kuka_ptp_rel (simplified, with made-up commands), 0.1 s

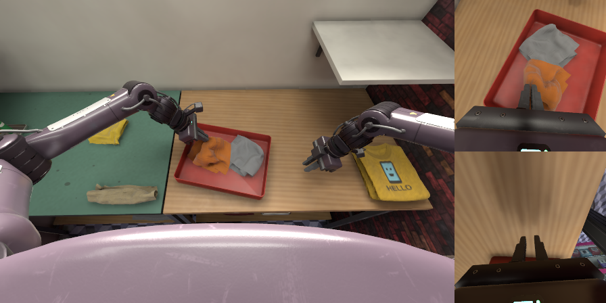R joints 90 68 -120 100 -52 11 31, 421 -301 61, -2 31 -95, -100 0 2, 16. L joints 58 43 -72 89 -60 -3 -138, 526 87 97, 11 -51 -85, -99 -13 -5, 3. Torso joints 788. Base. Head 0 60. Camera 123 -1 682, 50 0 -86, 0 -100 0

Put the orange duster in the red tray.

L: PTP_REL {A1 0.30, A2 -1.91, A3 -0.77, A4 -4.22, A5 0.22, A6 1.11, A7 -1.88}
L: GRIP(0.5)
